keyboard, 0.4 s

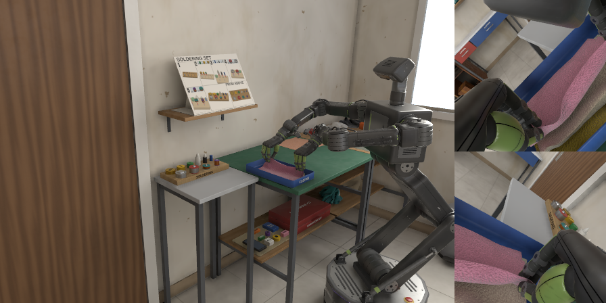R 224 654 1857, -21 97 -12, -84 -24 -49, 0, tips 15 34 124, 21 47 125, 4 48 125, -12 47 121, -28 49 109. L 364 652 1732, -12 99 -7, 87 14 48, 0, tips 16 -36 126, 21 -50 125, 4 -49 126, -13 -47 122, -28 -49 109. Base. Camera 711, 0 31 95, 100 0 0

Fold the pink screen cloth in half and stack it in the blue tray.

R> d11 f11 w9 k1 j2 L> d12 f15 w12 j1
